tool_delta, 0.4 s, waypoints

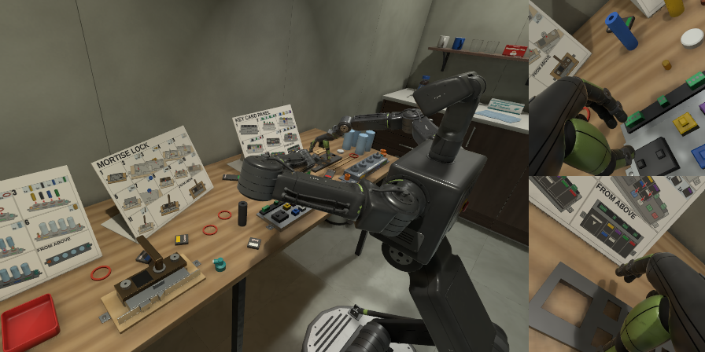R 339 638 1378, 0 100 -1, -70 0 71, 96, tips 15 -11 123, 24 105 125, 7 105 125, -10 40 66, -21 39 60. L 86 598 890, 1 100 0, 71 -1 -70, 28, tips 15 -25 125, 24 -68 125, 7 -68 125, -10 -40 66, -22 -39 59. Base. Camera 703, 3 50 87, 100 -7 0

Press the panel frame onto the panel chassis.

R498501549t500500500i500500500m500499500r500500500l500500500 L500500500500500500499t500500500i500501500m500501500r500500500l500500500 B500500500
